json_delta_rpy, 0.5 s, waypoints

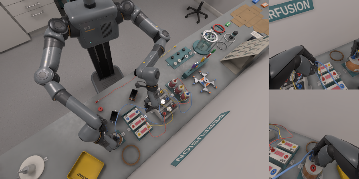R 752 -183 931, -11 38 -92, 98 17 -5, 0, tips 13 37 123, 24 55 126, 6 44 121, -14 43 56. L 688 53 1036, 7 -36 -93, -98 -18 0, 0, tips 17 -40 123, 24 -59 127, 6 -31 113, -14 -43 56. Base. Camera 809 -144 1780, -33 23 -92, 47 88 6

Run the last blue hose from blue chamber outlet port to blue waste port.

{"right": {"position": {"x": -1.1, "y": 0.0, "z": -18.8}, "rotation": {"roll": -0.3, "pitch": 0.6, "yaw": 0.0}, "thumb": {"thumb_x": 12.8, "thumb_y": 47.9, "thumb_z": -31.1}, "index": {"index_x": -3.0, "index_y": -35.1, "index_z": -19.0}, "middle": {"middle_x": 0.0, "middle_y": -15.1, "middle_z": -11.4}, "ring": {"ring_x": 0.1, "ring_y": 0.0, "ring_z": -0.1}}, "left": {"position": {"x": 2.5, "y": -0.6, "z": -1.6}, "rotation": {"roll": 0.0, "pitch": 0.2, "yaw": 0.0}, "thumb": {"thumb_x": 7.6, "thumb_y": -40.5, "thumb_z": -24.8}, "index": {"index_x": -3.2, "index_y": 43.9, "index_z": -25.4}, "middle": {"middle_x": 0.0, "middle_y": 2.8, "middle_z": -2.6}, "ring": {"ring_x": 0.1, "ring_y": 0.0, "ring_z": -0.1}}, "base": {"forward": -0.1, "left": 0.0, "turn_left": 0.0}}
